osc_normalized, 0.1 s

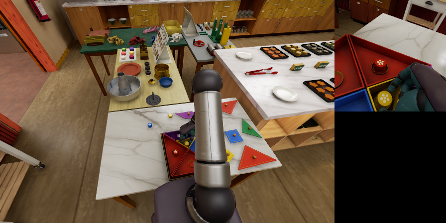R 405 -43 45, -39 -1 -92, -2 100 0, 19, tips 15 23 124, 15 71 125, 7 43 70, -10 41 62, -21 40 56. Base. Camera 19 141 825, 64 -10 -76, -16 -99 0

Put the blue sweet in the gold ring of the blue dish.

[0.027, 0.004, 0.057, 0.000, 0.000, 0.000, 0.60, 0.000, 0.000, 0.000, 0.000, 0.000, 0.000, 0.000, 0.000, 0.000, 0.001, -0.001, 0.008, -0.001, 0.000, 0.006, 0.000, 0.000, 0.000]
